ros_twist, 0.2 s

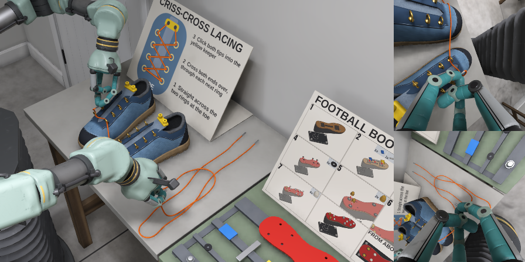R 560 -261 129, 46 24 -85, -78 -34 -52, 7, tips 0 24 111, 4 2 145, -5 2 145. L 459 107 118, -30 -41 -86, -73 -48 48, 9, tips 0 -28 102, 4 -1 145, -5 -1 145. Base. Camera 461 -954 1000, 18 69 -70, 97 -26 0

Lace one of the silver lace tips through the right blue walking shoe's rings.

right_twist: {linear: {x: 0.065, y: -0.057, z: -0.137}, angular: {x: -0.15, y: 0.20, z: 0.09}}
right_gripper: {position: 0.013}
right_thumb: {thumb_x: 0.000, thumb_y: 0.000, thumb_z: 0.000}
right_index: {index_x: 0.000, index_y: 0.000, index_z: 0.000}
right_middle: {middle_x: 0.000, middle_y: 0.000, middle_z: 0.000}
left_twist: {linear: {x: 0.000, y: 0.000, z: 0.000}, angular: {x: 0.00, y: 0.00, z: 0.00}}
left_gripper: {position: 0.020}
left_thumb: {thumb_x: 0.000, thumb_y: 0.000, thumb_z: 0.000}
left_index: {index_x: 0.000, index_y: 0.000, index_z: 0.000}
left_middle: {middle_x: 0.000, middle_y: 0.000, middle_z: 0.000}
cmd_vel: {linear: {x: 0.000, y: 0.000}, angular: {z: 0.00}}
